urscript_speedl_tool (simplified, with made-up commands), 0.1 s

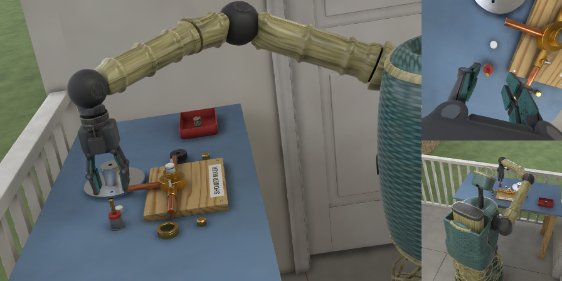R -323 584 1195, 1 100 0, 100 -1 2, 55. Base. Camera 702, -6 39 92, 99 15 0

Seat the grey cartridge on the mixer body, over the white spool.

speedl(in_tool([-0.013, -0.010, 0.032, 0.00, 0.00, 0.00]), a=5)
rq_move(130)
set_base([0.000, 0.000, 0.00])
